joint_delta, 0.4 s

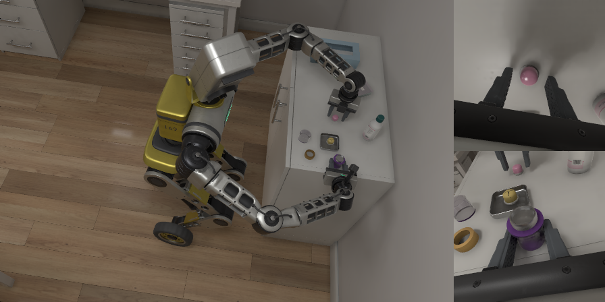R joints 72 21 -79 59 -41 58 -81, 547 38 16, -7 92 -39, 100 8 0, 38. L joints 96 44 -95 82 95 -90 120, 517 251 28, 0 0 -100, 99 -13 0, 48. Torso joints 262. Base. Camera 235 -791 1289, -7 51 -86, 97 25 7

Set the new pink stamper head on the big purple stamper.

R500500500500500500499463 L492501499502494509501500 B500500500
